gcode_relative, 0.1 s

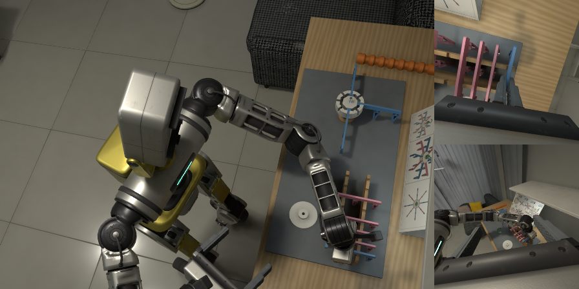R 375 -117 512, 23 93 -29, 97 -21 10, 110. L 568 75 119, 23 6 -97, 27 -96 0, 5. Base. Camera 543 -226 1443, -33 28 -90, 85 50 -16

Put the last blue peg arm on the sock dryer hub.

T2 G91 G1 X-0.1 Y0.4 Z23.3 A0.0 B0.0 C0.0 S0.0
